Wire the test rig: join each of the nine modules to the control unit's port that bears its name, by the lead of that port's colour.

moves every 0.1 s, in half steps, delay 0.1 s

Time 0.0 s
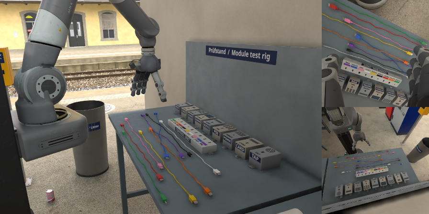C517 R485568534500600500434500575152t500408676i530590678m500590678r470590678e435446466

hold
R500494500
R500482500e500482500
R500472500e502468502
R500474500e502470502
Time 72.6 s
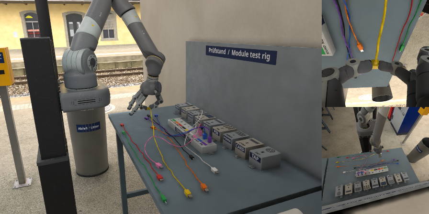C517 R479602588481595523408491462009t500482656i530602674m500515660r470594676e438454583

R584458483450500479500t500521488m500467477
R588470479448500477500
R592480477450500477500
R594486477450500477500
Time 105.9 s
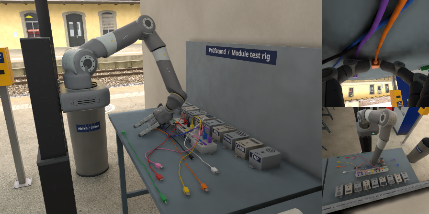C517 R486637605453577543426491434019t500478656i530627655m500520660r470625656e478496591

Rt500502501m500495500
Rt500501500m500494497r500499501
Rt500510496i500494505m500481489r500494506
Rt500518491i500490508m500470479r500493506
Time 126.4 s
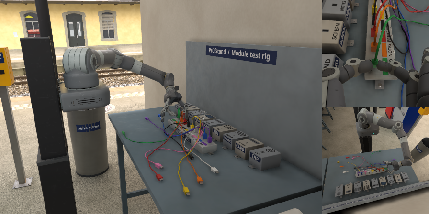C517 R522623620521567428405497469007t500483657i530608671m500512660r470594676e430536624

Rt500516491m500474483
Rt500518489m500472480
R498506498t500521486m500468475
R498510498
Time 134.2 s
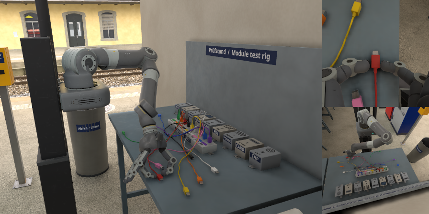C517 R494637473518580443408494462020t500477656i530625657m500520660r470624657e479535599

Rt500502502m500495500
Rt500497502m500495500
Rt500502500m500493496r500499501
Rt500510496i500496503m500481488r500496504
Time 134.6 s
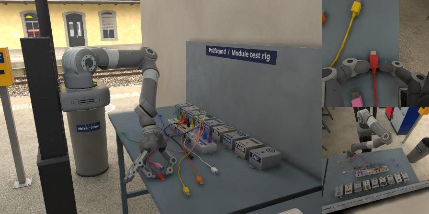C517 R494638473518580443408494462015t500476656i530625657m500515660r470624657e479535599

Rt500519491i500493506m500471478r500493506
R496510500t500520491i500492506m500471478r500492506
R496498500t500521491i500492506m500470478r500492506
R496482500i500492506r500492506
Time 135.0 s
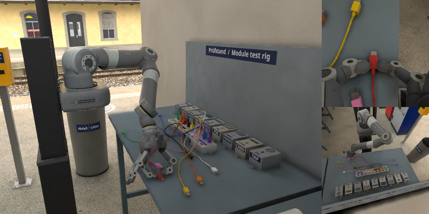C517 R494638473518580443408493462012t500478655i530617663m500513658r470617663e479535599

R498456500i500492505m500468477r500492505
R498442500t500516492i500492505m500472480r500492505
R500462500t500513494i500492505m500476484r500492505
Rt500510496i500492505m500480488r500492505
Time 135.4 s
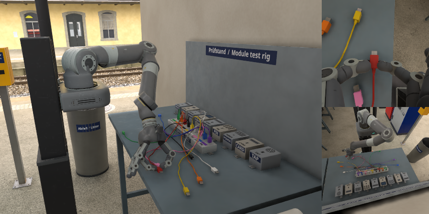C517 R493629473517580443408492461011t500479656i530608670m500514660r470608669e478528599

Rt500508496i500492505m500484490r500492505
R500500500t500508496i500492504r500491504
Rr500492504
R504496500
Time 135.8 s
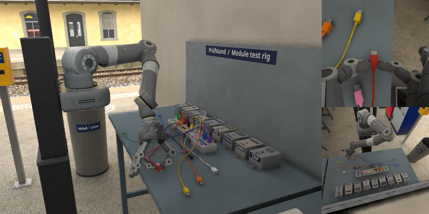C517 R494628473517580443408492461012t500479656i530598675m500513660r470598675e478526599

R516478508502498500500i500497501
R532454518504496498500
R548432529506494496500e486392490
R556418535508492496500
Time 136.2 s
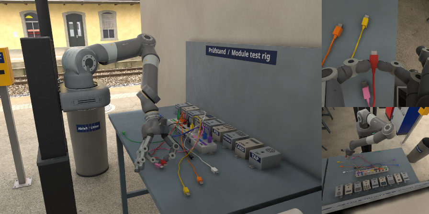C517 R499621476519581445409494459012t500479656i530594676m500513660r470594677e478518599

R556406535508490496500t500510496m500482489e462372483
R552400533508488496500t500513493i500501500m500477485r500501499e450376479
R546392535510488496500t500515492m500475482e438372471
R537388537512488496500t500517491m500472480e424380471
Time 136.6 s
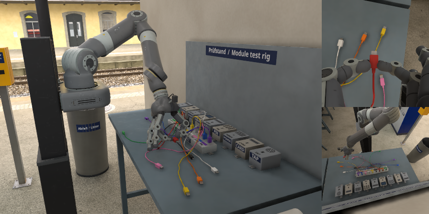C517 R510603483525584451412498453011t500479656i530594676m500513660r470594677e470489595

R529394552512486496500t500519489m500469477e408406489
R519408572512484496500t500520488i500499500m500468475e398440511
R509430596512484498500e394468528
R500452612514486500500e396486533
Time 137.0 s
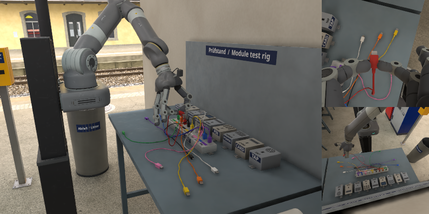C517 R516579495532587462417506444011t500479656i530595677m500513660r470595676e450468593

R494470620514486502500
R488482624514486504500
R482488624516486506500
R478488624516486506500
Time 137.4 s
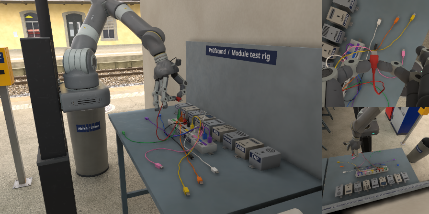C517 R515571524534591476424512436011t500479656i530594676m500514660r470595676e427466599

R474486622518488508500
R468486622518490512500
R460488619520490514500
R456490619520492516500
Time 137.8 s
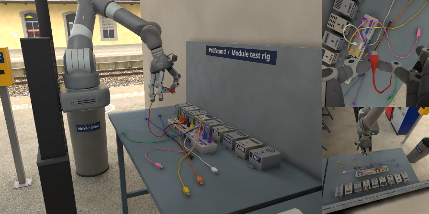C517 R508568551529595490429515431011t500479656i530594676m500514660r470595676e409464599

R462494619522494520500
R472500622524496522500
R492510624524498522500
R510516624526500524500e560484491
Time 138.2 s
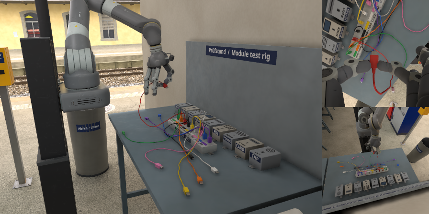C517 R501567577516599506429516431011t500479656i530594676m500514660r470595676e401460594

R524522624526504526500
R534528623526506526500
R538530621528506524500
R540530617528506524500
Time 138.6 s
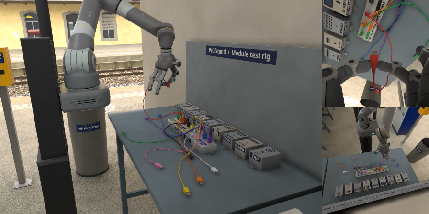C517 R507572604498597523424513437011t500479656i530594676m500514660r470595676e418459594

R540530617528508526500e600538515
R540532619528510526500e596546515
R538534619530512524500e592550509
R538532619530514524500e590554505
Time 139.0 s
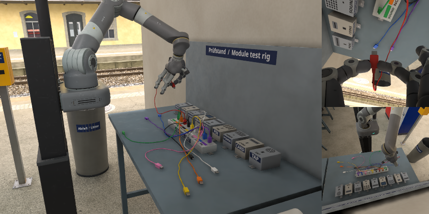C517 R516578630482589541418509444011t500479656i530594676m500514660r470595676e439467597

R538532619528514524500e586560505
R538534617528514522500e582566505
R536538619528514522500e576576505
R536542615526514520500
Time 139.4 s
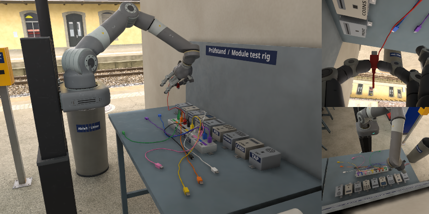C517 R524584655473576559411504454011t500479656i530594676m500514660r470595676e457479598

R533560604524514518500
R529580590522514516500
R519596562516510510500
R510602534
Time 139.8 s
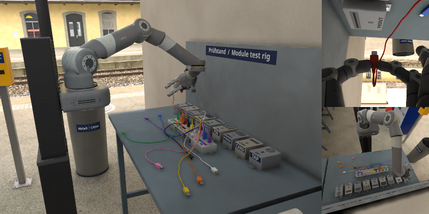C517 R531598677470563571407498462011t500479656i530594676m500514660r470595676e472499599

R502588514
R498568504
R498538500
Rt500518489m500469477r500499501
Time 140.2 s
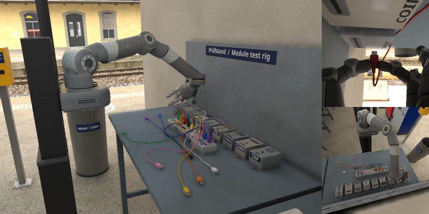C517 R532613680470561573407499463011t500479656i530594676m500514660r470595676e477515599

R498502500t500515492i500496501m500474482r500495502
Rt500512494i500493503m500478486r500492503
Rt500509496i500494502m500483490
Rt500508496i500499500m500484491r500499500
